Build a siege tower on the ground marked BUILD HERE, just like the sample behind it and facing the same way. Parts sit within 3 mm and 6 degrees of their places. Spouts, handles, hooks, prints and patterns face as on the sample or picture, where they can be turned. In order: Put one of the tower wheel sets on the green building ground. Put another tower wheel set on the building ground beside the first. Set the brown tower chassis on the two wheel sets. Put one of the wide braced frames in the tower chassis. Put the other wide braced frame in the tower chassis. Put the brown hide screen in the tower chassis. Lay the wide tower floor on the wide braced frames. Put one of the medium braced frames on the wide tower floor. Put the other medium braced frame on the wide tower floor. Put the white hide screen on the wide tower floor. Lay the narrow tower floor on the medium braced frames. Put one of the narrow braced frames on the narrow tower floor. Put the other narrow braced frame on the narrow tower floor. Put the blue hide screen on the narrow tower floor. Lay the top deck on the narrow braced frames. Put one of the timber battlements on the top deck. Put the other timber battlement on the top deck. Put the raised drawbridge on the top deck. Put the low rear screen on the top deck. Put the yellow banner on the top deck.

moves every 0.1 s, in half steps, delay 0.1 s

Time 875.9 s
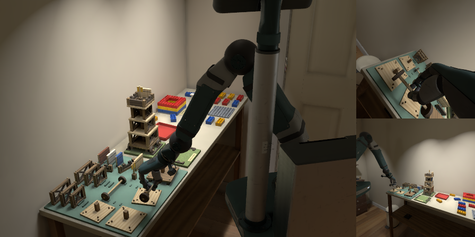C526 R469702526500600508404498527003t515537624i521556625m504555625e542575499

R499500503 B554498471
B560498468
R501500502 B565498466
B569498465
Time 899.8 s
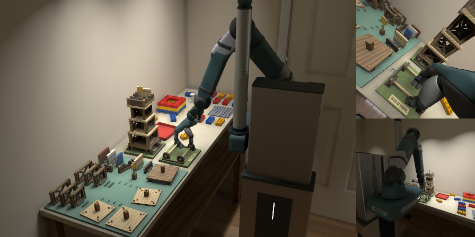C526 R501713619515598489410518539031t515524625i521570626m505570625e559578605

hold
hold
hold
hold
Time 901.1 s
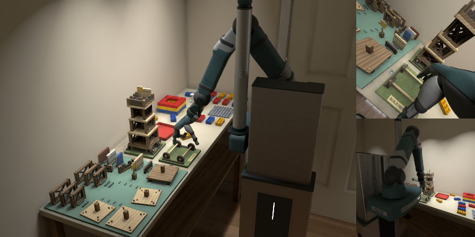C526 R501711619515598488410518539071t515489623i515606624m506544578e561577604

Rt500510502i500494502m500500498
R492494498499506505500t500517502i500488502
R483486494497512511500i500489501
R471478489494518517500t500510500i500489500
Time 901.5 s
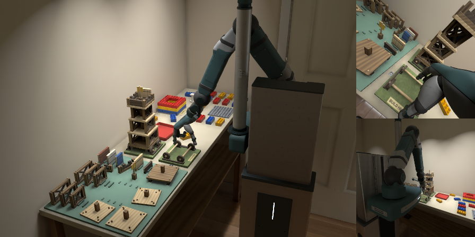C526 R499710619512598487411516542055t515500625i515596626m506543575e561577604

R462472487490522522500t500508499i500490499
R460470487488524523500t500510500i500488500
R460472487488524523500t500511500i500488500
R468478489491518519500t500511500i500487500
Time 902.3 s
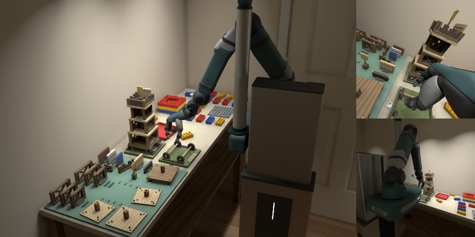C526 R486701615485596476421503561019t515523625i516569626m506543574e562575601

Rt500501499i500498499
Rt500500499i500499500
Rt500505499i500496499m500500499 B504500507
R500500500t501509499i501492499m500500497 B510500520
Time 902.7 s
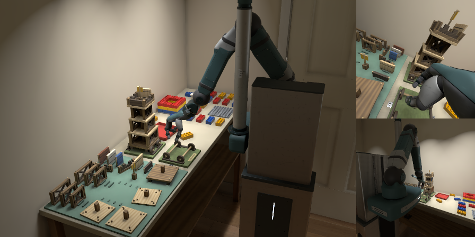C526 R486701615485596476420503560015t515525624i516567625m506543574e562575601

Rm500500497 B518501535
R500500500t500497501i500503501m500500501 B525501547
Rt499495501i499506501 B531502557
B535502566
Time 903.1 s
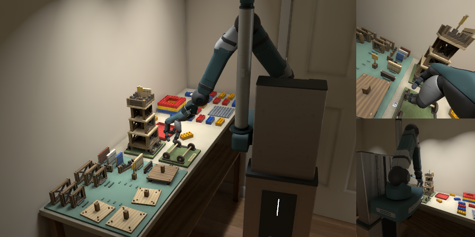C526 R485701609488596474414503551008t516530624i516563625m506543573e562575604

B538502572
Rt500499500 B540503575
B541503576
R501500497 B539503572
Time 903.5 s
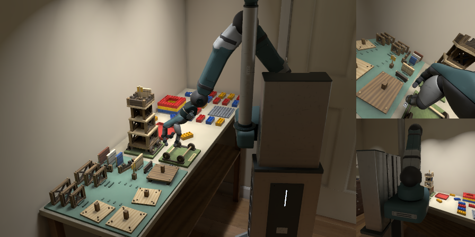C526 R485701599494596472405503531013t515527624i516567625m506543574e562575610

B536502566
B531502558
R500500500 B526501548
B519501536
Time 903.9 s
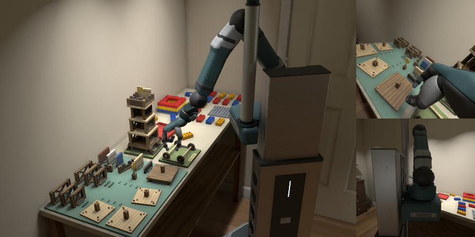C526 R487701591499596471401503513013t515527624i516567625m506543574e560575617

B512501523
R500500500
hold
hold
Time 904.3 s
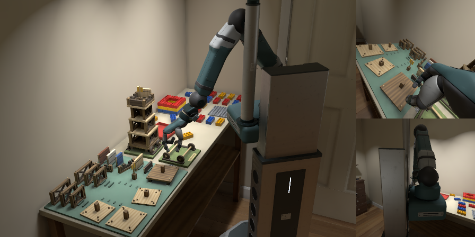C526 R487701589501596471400503508013t515527624i516567625m506543574e558575619

hold
R500500500
R495500496497504502500
R489502493490508503500
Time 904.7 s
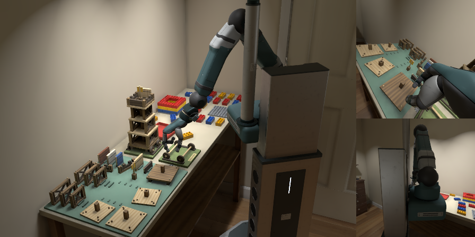C526 R487701589500596471400503508013t515527624i516567625m506543574e558575619

R481504488485514506500
R477504484480518509500
R474504480476520510500
R473506481474520511500
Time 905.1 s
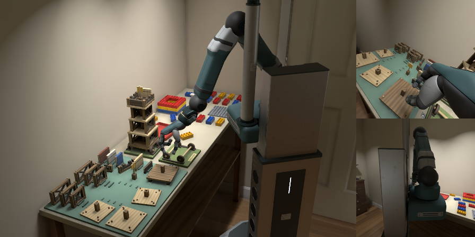C526 R483702586492591460402500518013t515527624i516567625m506543574e556577618

R473512481476518510500
R477522484477516509500
R487530489484510505500
R495534499
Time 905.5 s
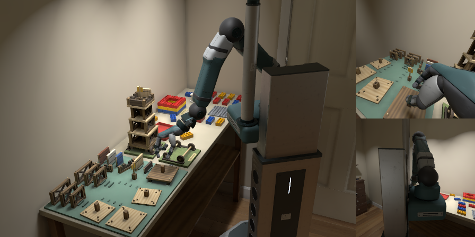C526 R477705581481583447405498531013t515527624i516567625m506543574e549583615

R499522503
R501508502
hold
hold
R500510500
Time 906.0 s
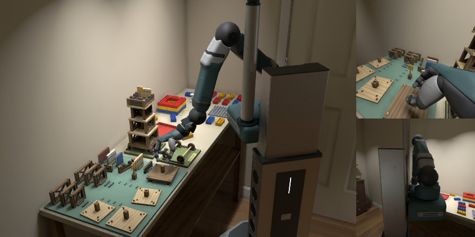C526 R477709581480582446405498532013t515527624i516567625m506543574e545586613

R500522500
R500530500
R502532499
R502532499
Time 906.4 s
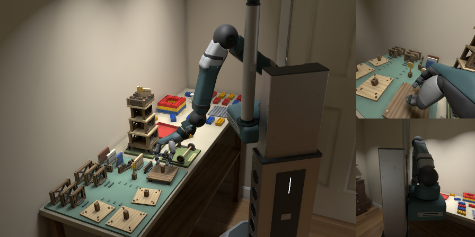C526 R476713581480582446405498532013t515527624i516567625m506543574e543589613

R500526500
R501516502
hold
hold
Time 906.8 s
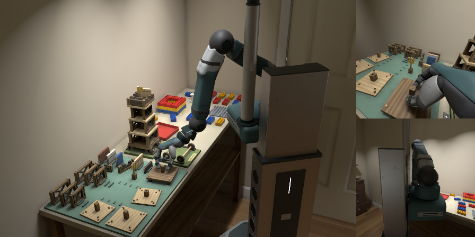C526 R477718581480582446405498532013t515527624i516567625m506543574e539593611

hold
Rt500505500i500496500
hold
Rt500505500i500496500
Rt500504500i500495500
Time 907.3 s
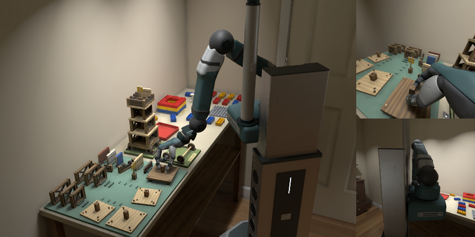C526 R477718581480582446405498532008t515530624i516564625m506543574e539594611

Rt500504500i500495500
Rt500504500i501495500
R500500500t499500500i500499500
Rt500504499i501495499
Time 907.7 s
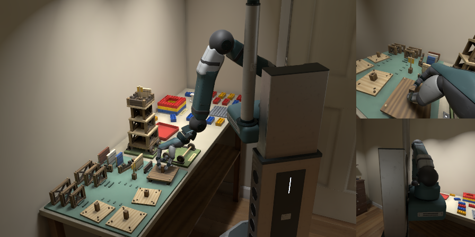C526 R477718581480582446405498532003t515534625i516560626m506543574e539594611

Rt501508497i501492497m500500497
Rt501510497i501490497
R500496500i501491497m500500497
R500478500t501510497i502490497m500500497
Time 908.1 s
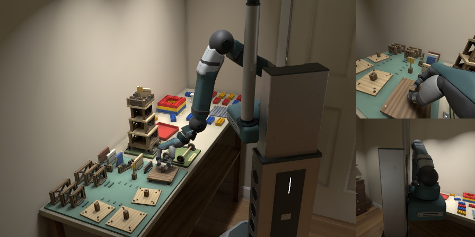C526 R477718581480582446405498532002t515534624i516559625m506544572e539594611

R498458501m500500497
R493438504m500500497
R485426511500502500500
R472424519500504500500m500500497
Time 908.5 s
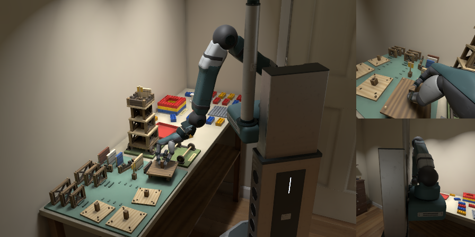C526 R476711581480582446405498532002t515535624i517559626m506544568e544588613

R459426524500508500500
R442434532500510500500
R430442539500510500500i501490497m500500497
R426450543500512500500
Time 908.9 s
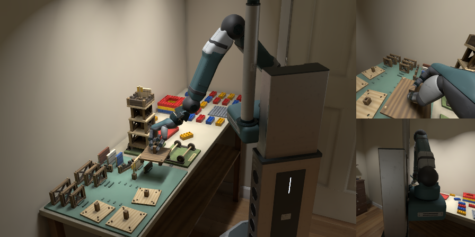C526 R467695586477582447407498537002t515535624i517559626m506544566e552580618

R428456542500510500500
R442466536501508502500m500501499
R460476526501506502500
R479488515
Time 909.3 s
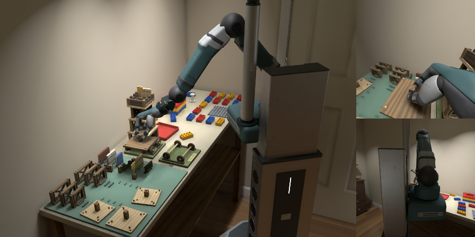C526 R453686594474582449410498543002t515535624i516559626m506544563e551580622

hold
hold
hold
R501498502
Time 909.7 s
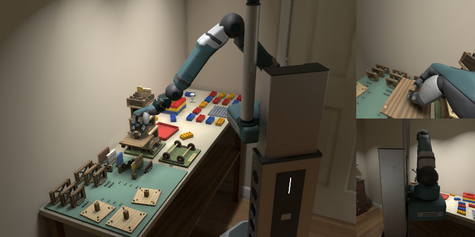C526 R450685596473582450410498544002t515535624i516559626m506545563e550580623

B500500499
B498500497
B493500493
B487500490
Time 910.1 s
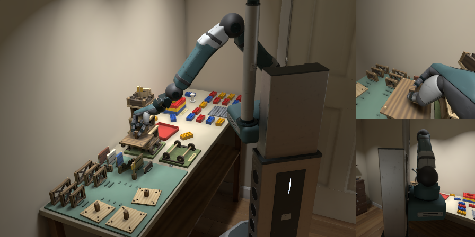C526 R450685597472582450411497545002t515535624i516559626m506545563e551580623

B481500489
B475500487
B470500483
Rt502510497 B465500479
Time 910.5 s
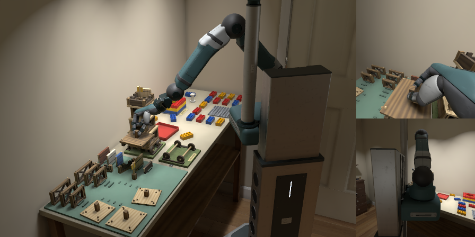C526 R450685598470582451413497550002t515535624i516559626m506545563e552580619

B460500475
R501500502 B455500470
B451500465
B447501460
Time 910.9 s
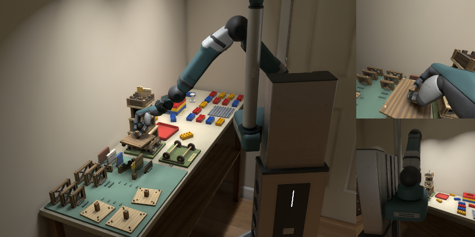C526 R451685596465582454418497558002t516534624i516559626m506545563e555580607

B443501455
B440501452
B436502448
B433502443
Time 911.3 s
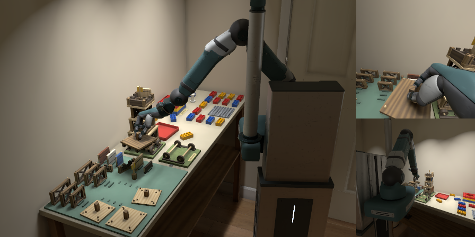C526 R452685592460582459427497568002t516534624i516559626m506545563e556580590

R501500502 B430503441
B429503439
B427503438
B426504437
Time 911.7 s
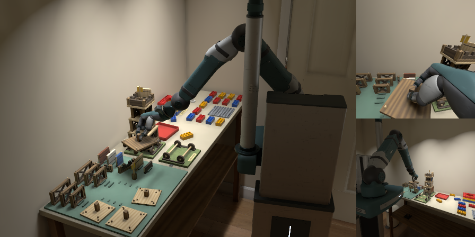C526 R453685590453582467440497580002t516534624i516559626m506545563e555580569

B425504435
B424504435
B424504437
B424504435
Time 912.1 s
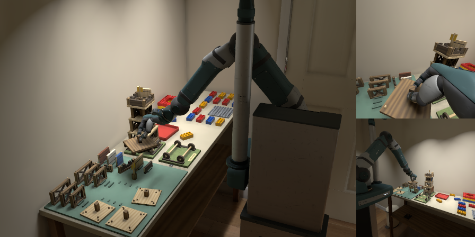C526 R454685586448582476455497589002t516534624i516559626m506545563e550580547

B426504437
B427504438
B429504439
B431504442
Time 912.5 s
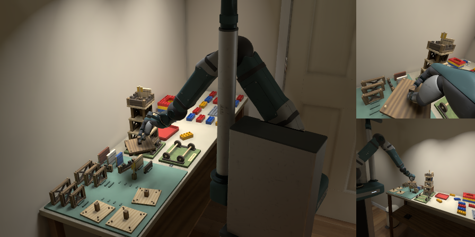C526 R454685583444582487473497596002t516534624i516559626m506545563e541580527

B433504444
B435504447
B439504450
B443503453
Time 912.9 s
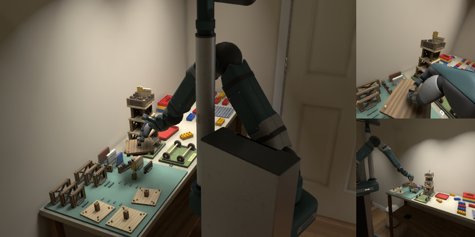C526 R454685581443582496490497599002t516534624i516559626m506545563e530580510

B446503457
B450503460
R500498500 B455502463
B460502469
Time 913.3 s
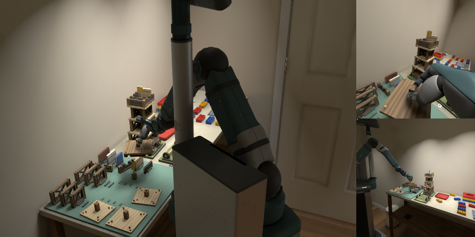C526 R453685579443582504504497600002t516534624i516559626m506545563e519580498

B465502473
R500500500 B470501477
B475501483
R500500500 B481501486
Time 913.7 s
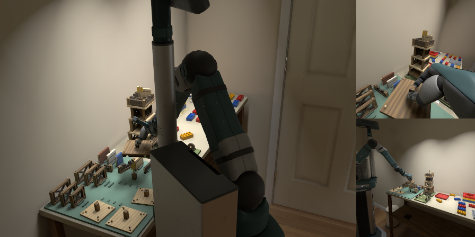C526 R452685577444582509513497599002t516534624i516559626m506545563e511580491

B487501490
B492501494
hold
hold
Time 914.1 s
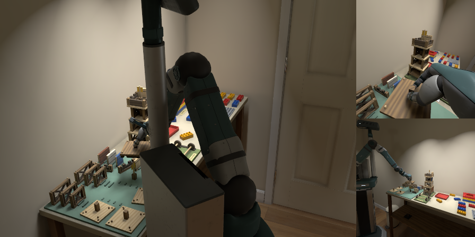C526 R451685576444582511516497599002t516534624i516559626m506545563e507580488

hold
Rt503510497
hold
hold
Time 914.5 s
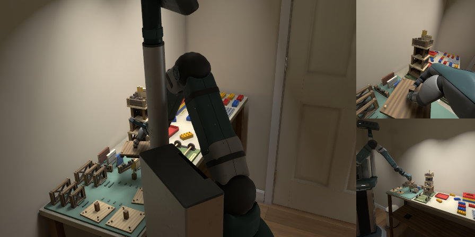C526 R451685576444582511516497599002t516534624i516559626m506545563e507580488

hold
hold
hold
R513504514500502500500 B500500500
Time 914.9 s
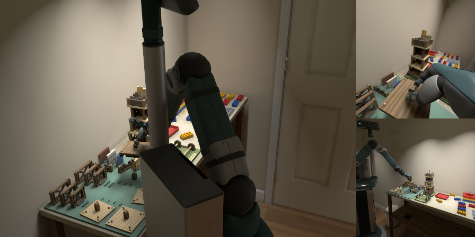C526 R451685577444582511516497599002t517534624i516559626m506545563e507580488

R529510529502506499500
R546518547502510499500
R557520562503512498500
R565524568502512496500t500510497
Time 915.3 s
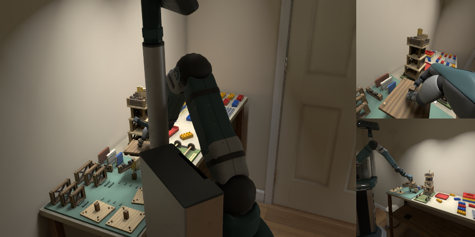C526 R457687582445582514520497598002t517534624i516559626m506545563e508582492

R567526572502512496500
R570526572503512498500
R570526572503512498500
R570524572503512498500
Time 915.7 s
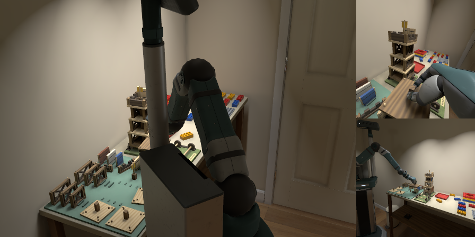C526 R470692598448583520528495596002t517535624i516559626m506545563e511589501

R572524571502512496500
R572526571502510496500
R569528571505510497500
R558538559503508498500
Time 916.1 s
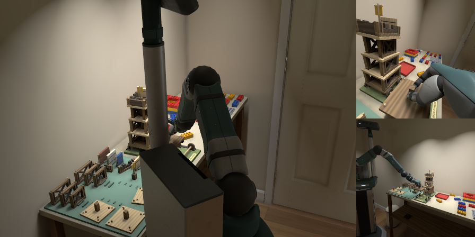C526 R484698613452584525536493593002t517535624i516559626m506545563e516598509

R543546542502506499500
R524546521502504499500
R511540507
R504522500
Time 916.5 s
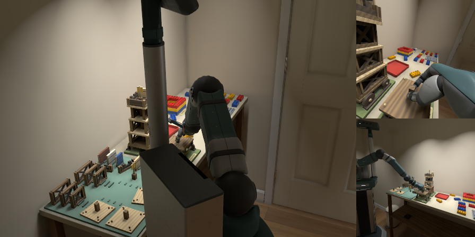C526 R493707623454584529540491591002t517535624i516559626m506545563e519608516

hold
R502498499
hold
R500500500
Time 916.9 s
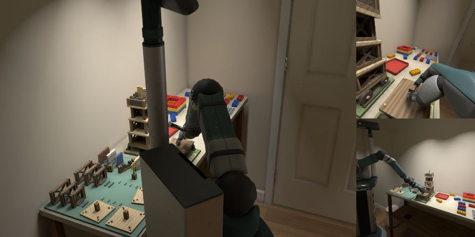C526 R493710623454584529540490591002t517535624i516559626m506545563e519610518

R500502500496504505500
R501504502491508508500
R501506502492506507500
R500508500
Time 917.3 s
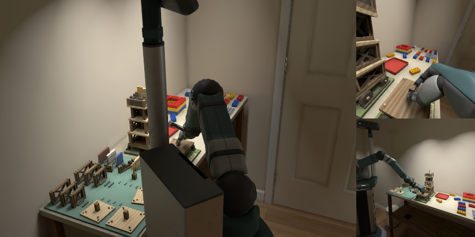C526 R493711623453584528543495590002t517535624i516559626m506545563e519610518

R501508502
R503504505
R504504502502500499500
R502504499506498499500
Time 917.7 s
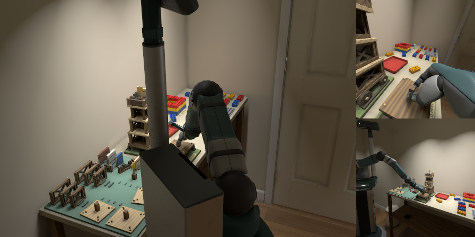C526 R494712624452583527544496590002t517535624i516559626m506545563e519612518

R500506496508496498500
R498506497507496496500
R498506497
R499506498
